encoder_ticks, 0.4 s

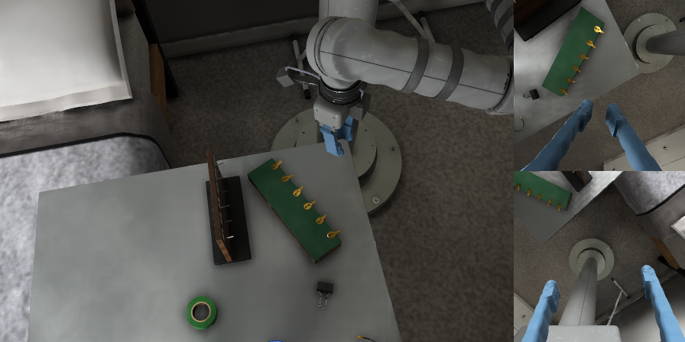R joints 114 34 -76 123 -101 125 -138, 327 -94 361, 0 0 -100, 17 -99 0, 124. L joints 86 45 -73 114 -137 135 -73, 462 199 218, -1 4 -100, -100 2 1, 21. Camera 889 370 992, -34 -31 -89, -52 85 -10
3347,2432,1182,3453,895,3469,476,124,3024,2560,1219,3344,484,3585,1218,21

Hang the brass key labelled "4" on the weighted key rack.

3347,2433,1182,3453,895,3468,476,124,3000,2421,1061,3121,446,3570,1651,21
